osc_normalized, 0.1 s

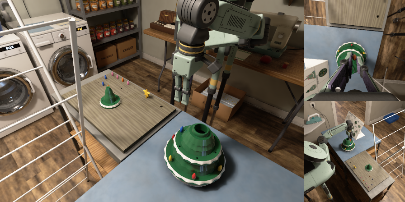R 677 240 251, 0 -1 -100, -100 -4 0, 11. Base. Camera 1077 446 591, -59 -49 -63, -64 77 1

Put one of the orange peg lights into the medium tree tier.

[0.017, 0.147, -0.013, 0.001, -0.005, 0.108, 0.89, 0.000, 0.000, 0.000]
